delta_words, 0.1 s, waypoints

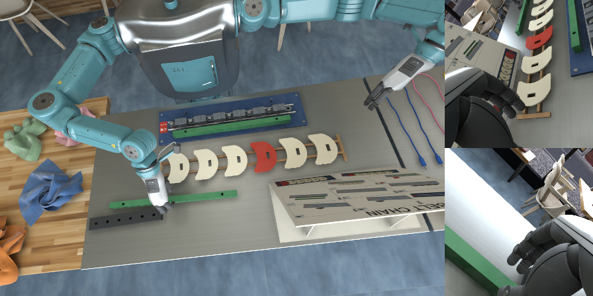R -237 677 106, 0 100 1, 8 1 -100, 27, tips 15 26 124, 24 68 126, 6 68 126. L 412 582 381, 0 100 0, 75 0 67, 56, tips 15 -11 124, 21 -82 126, 4 -83 125. Base. Camera 736, -9 93 37, 100 10 0

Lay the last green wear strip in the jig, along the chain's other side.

R left 4 down 10 near 4 tipaway 0 close 1t500500500i500501500m500500500 L right 0 tipaway 0 open 1t500500500i500500500m500500500 B500500500
